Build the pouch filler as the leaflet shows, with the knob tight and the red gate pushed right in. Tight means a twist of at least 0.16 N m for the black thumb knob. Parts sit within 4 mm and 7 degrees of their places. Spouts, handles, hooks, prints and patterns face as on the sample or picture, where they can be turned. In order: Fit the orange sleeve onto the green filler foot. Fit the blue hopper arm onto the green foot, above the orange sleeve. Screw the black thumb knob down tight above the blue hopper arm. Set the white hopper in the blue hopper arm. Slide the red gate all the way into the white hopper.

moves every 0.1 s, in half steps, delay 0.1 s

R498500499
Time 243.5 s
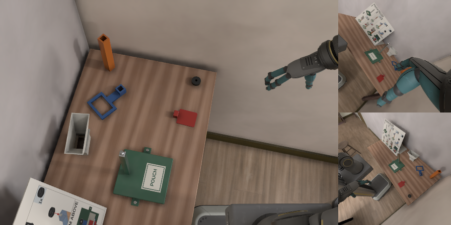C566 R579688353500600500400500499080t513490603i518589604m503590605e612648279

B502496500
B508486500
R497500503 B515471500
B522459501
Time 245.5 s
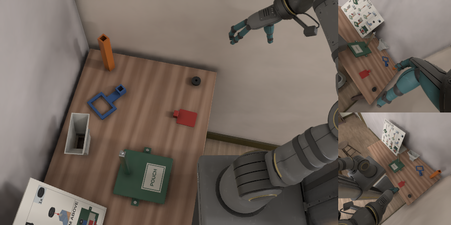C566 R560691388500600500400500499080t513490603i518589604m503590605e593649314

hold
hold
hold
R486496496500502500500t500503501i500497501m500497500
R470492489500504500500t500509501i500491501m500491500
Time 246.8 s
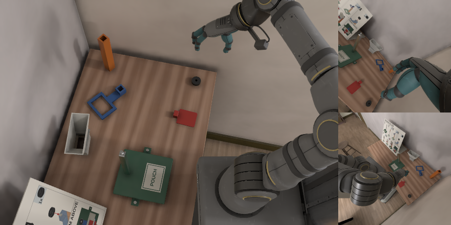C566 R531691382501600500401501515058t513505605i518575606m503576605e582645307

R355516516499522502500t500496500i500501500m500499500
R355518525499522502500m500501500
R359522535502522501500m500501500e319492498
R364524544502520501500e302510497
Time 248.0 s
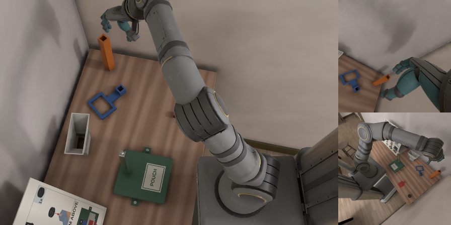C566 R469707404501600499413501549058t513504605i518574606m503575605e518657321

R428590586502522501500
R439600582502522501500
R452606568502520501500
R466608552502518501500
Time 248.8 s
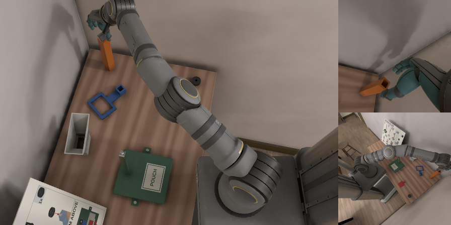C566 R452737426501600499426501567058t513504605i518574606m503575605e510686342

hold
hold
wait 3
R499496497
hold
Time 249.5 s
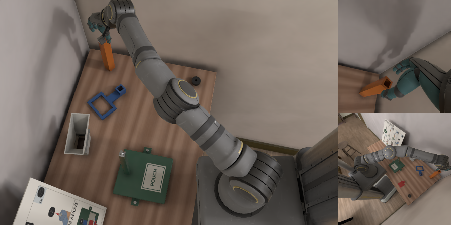C566 R452739426500600500426500568058t513504605i518574606m503575605e510687341

hold
hold
R500506500t500501500i500499500m500498500
R503514499500498500500t500504500i500496500m500495500
R504528500
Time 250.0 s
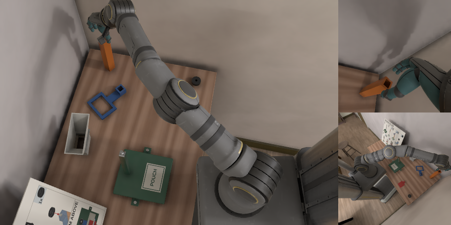C566 R452739426500600500426500568057t513504605i518574606m503575605e509687341

R505536498499496502500t500504500i500496500m500495500
R505536498t500504500i500496500m500495500
R503530499i500496500m500495500e495512498
Rt500504500i500495500m500495500
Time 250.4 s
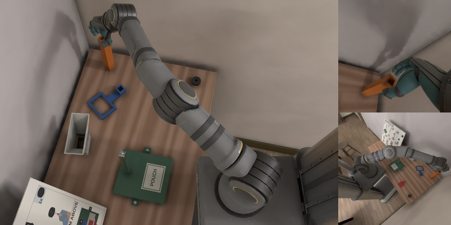C566 R453744426500600500425500566047t513509605i518569606m504568605e509688341

R500508500t500504500i500495500m500495500
R500502500t500504500i500495500m500495500
Rt500504500i500494500m500495500
Rt500504500i500494500m500495500
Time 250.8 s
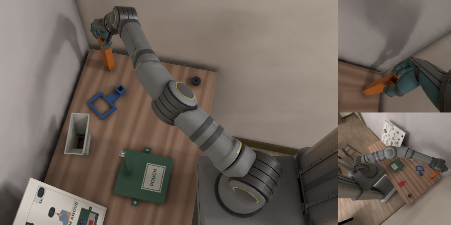C566 R453746426500600500425500566037t513513605i518563606m504562605e509689341

Rt500505500i500494500m500495500
Rt500505500i500494500m500495500
Rt500505500i500494500m500495500
Rt500501500i500497500m500499500
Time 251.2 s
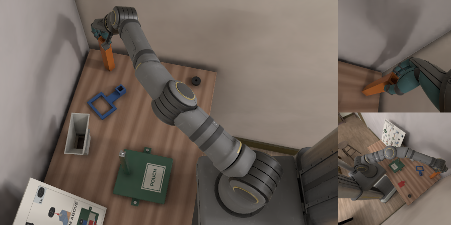C566 R453746426500600500425500566026t513518605i518556606m504556606e509689341

Rt500507499i500496499m500499499
Rt501512497i500493497m500497498
Rt501516496i500491497m500496498
R500492500
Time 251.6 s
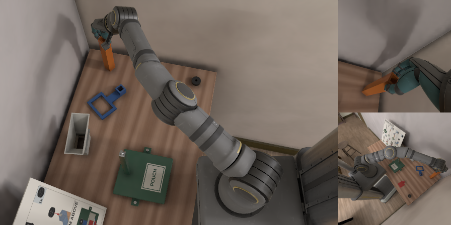C566 R453746426500600500425500566023t513519605i518554606m504555605e509689341

R499480497t501515496i499490497m500494498
R494466489500494500500
R484458473500484500500
R473452453500470500500
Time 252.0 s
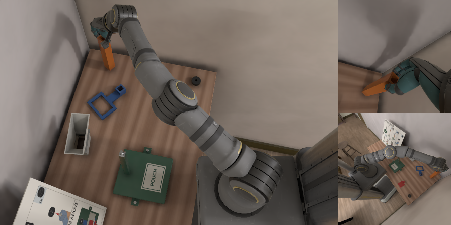C566 R452743425500600500424500565023t513519604i518555606m503555605e509688341

R466450434500460500500
R461446421500454500500
R462446413500452500500
R466444410500450500500
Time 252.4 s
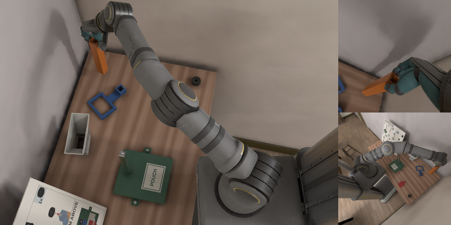C566 R447735415500600500412500547023t513519604i517555605m503555605e509682337

R471444408500450500500
R476444406500450500500
R483446407500450500500
R486446404498450499500e507464466
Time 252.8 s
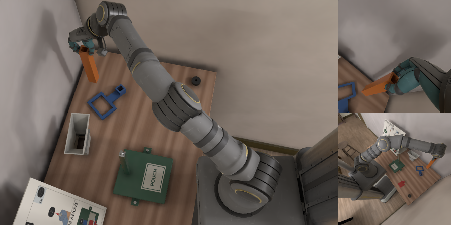C566 R442726400500600500402500521023t513519604i517555605m503555605e509674332

R490446406498450499500
R495444404499450497500
R501444406501450498500
R508444405500450500500
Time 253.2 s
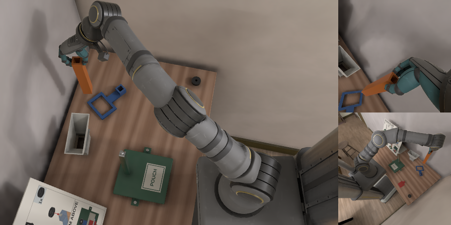C566 R440718384500600500400500493023t513519604i517555605m503555605e511668326

R511444406500450500500
R516444406498450499500
R522446407499450497500
R526446409498450499500
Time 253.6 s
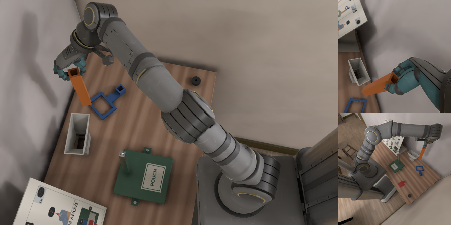C566 R442709369500600500406500465023t513519604i517555605m503555605e514661321

R534446410498450499500
R537446412498450499500e528468467
R543448414501450498500
R547450416501450498500
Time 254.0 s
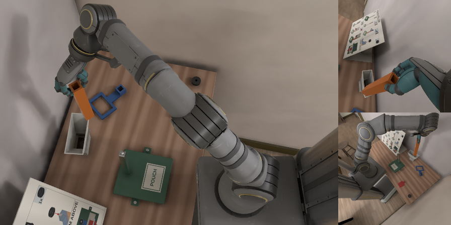C566 R447700354500600500420500440023t513519604i517555605m503555605e519655316

R550450417500450500500
R556452420498450499500
R561452422498450499500
R566454427499450497500
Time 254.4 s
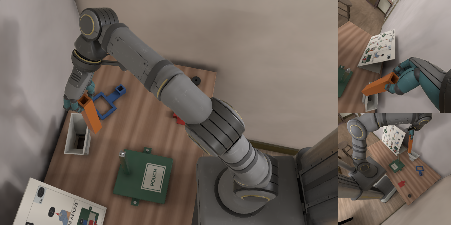C566 R456692341500600501440501420023t513519604i517555605m503555605e525650310

R569456428501450498500
R572462433501452498500
R571466440500454500500
R563476452498462499500
